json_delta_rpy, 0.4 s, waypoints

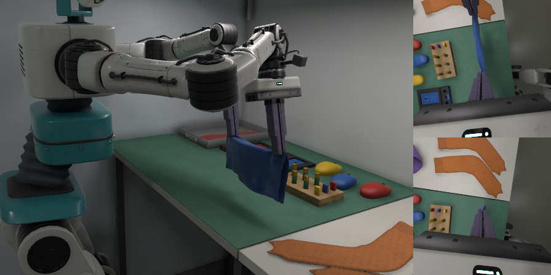R 448 -393 183, 2 -26 -97, -100 -9 0, 3. L 433 -201 182, 2 -25 -97, -100 -8 1, 2. Base. Camera -119 -1154 474, 43 86 -27, 90 -44 2

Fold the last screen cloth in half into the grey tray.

{"right": {"position": {"x": 0.0, "y": -0.2, "z": -0.1}, "rotation": {"roll": 0.0, "pitch": -0.1, "yaw": -0.4}, "grip": 0.04}, "left": {"position": {"x": 0.0, "y": 0.3, "z": -0.1}, "rotation": {"roll": -0.4, "pitch": 0.0, "yaw": 0.2}, "grip": 0.00}, "base": {"forward": 0.1, "left": 0.0, "turn_left": 0.0}}
